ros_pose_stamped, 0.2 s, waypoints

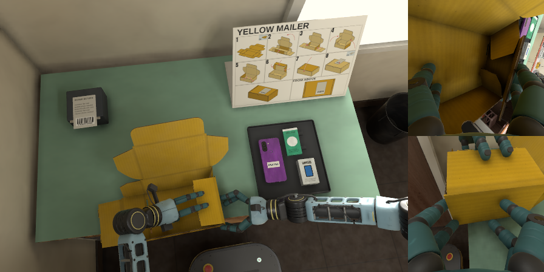R 327 48 38, 14 92 -37, 99 -15 0, 73, tips 19 -46 131, 19 43 130, -19 28 130, -19 -37 130. L 360 163 63, 14 -68 -72, 13 -71 70, 112, tips 19 66 131, 19 -68 130, -19 -67 131, -19 66 131. Base. Camera 236 149 1104, 31 -7 -95, -17 -99 1
right_pose: {position: {x: 0.3273, y: 0.0484, z: 0.0378}, orientation: {x: -0.625, y: -0.540, z: -0.428, w: 0.366}}
right_gripper: {position: 0.0734}
right_thumb: {thumb_x: 0.0189, thumb_y: -0.0464, thumb_z: 0.1310}
right_index: {index_x: 0.0186, index_y: 0.0431, index_z: 0.1298}
right_middle: {middle_x: -0.0186, middle_y: 0.0279, middle_z: 0.1303}
right_ring: {ring_x: -0.0186, ring_y: -0.0367, ring_z: 0.1305}
left_pose: {position: {x: 0.3600, y: 0.1634, z: 0.0625}, orientation: {x: 0.922, y: 0.089, z: 0.043, w: 0.373}}
left_gripper: {position: 0.1117}
left_thumb: {thumb_x: 0.0186, thumb_y: 0.0660, thumb_z: 0.1306}
left_index: {index_x: 0.0186, index_y: -0.0684, index_z: 0.1299}
left_middle: {middle_x: -0.0186, middle_y: -0.0665, middle_z: 0.1309}
left_ring: {ring_x: -0.0186, ring_y: 0.0660, ring_z: 0.1311}
base: {forward: 0.0000, left: 0.0000, turn_left: 0.000}

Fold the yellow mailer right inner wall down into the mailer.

right_pose: {position: {x: 0.3286, y: 0.0563, z: 0.0378}, orientation: {x: -0.618, y: -0.553, z: -0.419, w: 0.372}}
right_gripper: {position: 0.0593}
right_thumb: {thumb_x: 0.0189, thumb_y: -0.0396, thumb_z: 0.1310}
right_index: {index_x: 0.0186, index_y: 0.0331, index_z: 0.1308}
right_middle: {middle_x: -0.0186, middle_y: 0.0339, middle_z: 0.1313}
right_ring: {ring_x: -0.0186, ring_y: -0.0347, ring_z: 0.1315}
left_pose: {position: {x: 0.3561, y: 0.1591, z: 0.0521}, orientation: {x: 0.909, y: 0.099, z: 0.027, w: 0.403}}
left_thumb: {thumb_x: 0.0180, thumb_y: 0.0631, thumb_z: 0.1317}
left_index: {index_x: 0.0186, index_y: -0.0695, index_z: 0.1300}
left_middle: {middle_x: -0.0186, middle_y: -0.0665, middle_z: 0.1299}
left_ring: {ring_x: -0.0186, ring_y: 0.0659, ring_z: 0.1313}
base: {forward: -0.0001, left: 0.0001, turn_left: 0.000}
